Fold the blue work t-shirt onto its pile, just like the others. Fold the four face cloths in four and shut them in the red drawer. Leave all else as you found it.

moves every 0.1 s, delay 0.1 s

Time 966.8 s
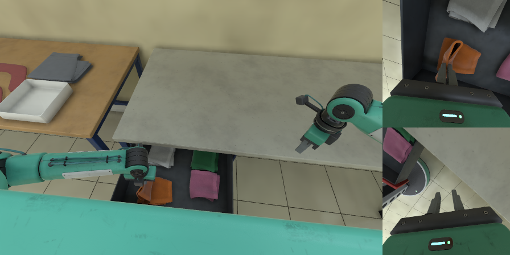C554 R594630317500600500574500567029e655584247 L449685307486599500599514498004e367609289 E506554

L515505498500500512500
L515508498500500512500
L514509498500500512500
L513509497500500511500
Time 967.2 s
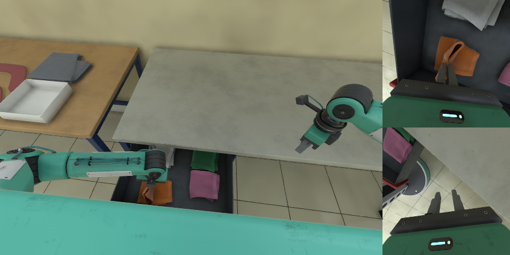C554 R594630317500600500574500567029e655584247 L456688307468595500595532498004e383619296 E506554

L512510497501500510500
L511511498501500509500
L510512498500500509500
L509513498500500509500
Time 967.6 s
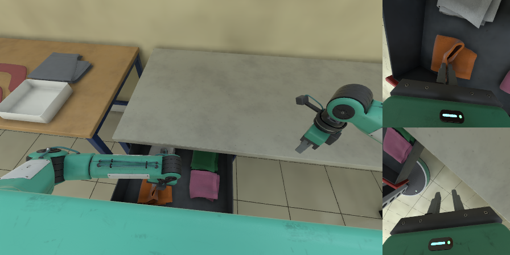C554 R594630317500600500574500567029e655584247 L460692306457590501590543498004e392624299 E506554

L508513498500500509500e526509507
L507512498500500509500e526504511
L505511499500500507500e522500512
L504511499500501505500e518500510
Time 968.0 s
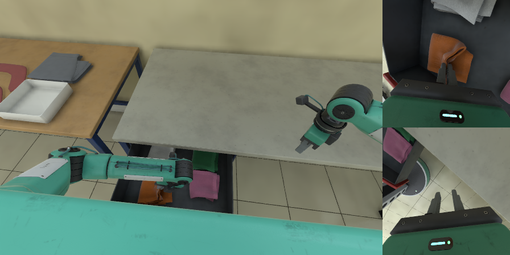C554 R594630317500600500574500567029e655584247 L464698306445584501584555498004e405628303 E506554

L503510499500500504500e515500508
L503509498500500504500e515500507
L502509499500500504500e514499507
L501509499501500503500e513499506
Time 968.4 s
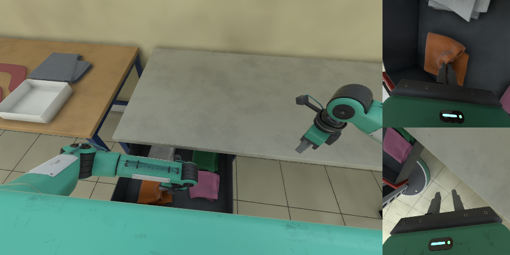C554 R594630317500600500574500567029e655584247 L465702305441581501581559498004e409628305 E506554

L500505500500500502500
L500501500500500501500
L499500499
hold
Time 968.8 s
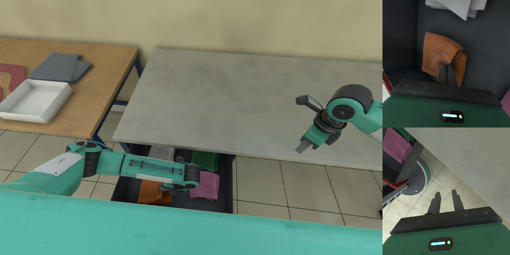C554 R594630317500600500574500567029e655584247 L465704306439579501579561498004e413627306 E506554

hold
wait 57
L501500498e504498503
L503500497e507496506
L504499498e508496508
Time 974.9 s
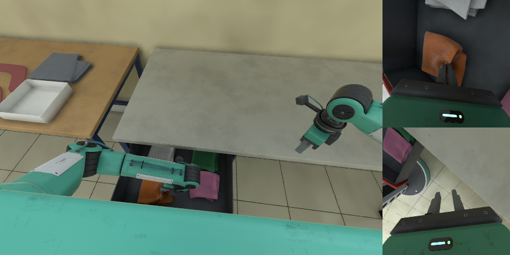C554 R594630317500600500574500567029e655584247 L466704305439579501579561498004e414627307 E506554

L504499498500500500510e507496507
L503500498500500500507e507495507
L502499499500500500513e506494507
Le504496505
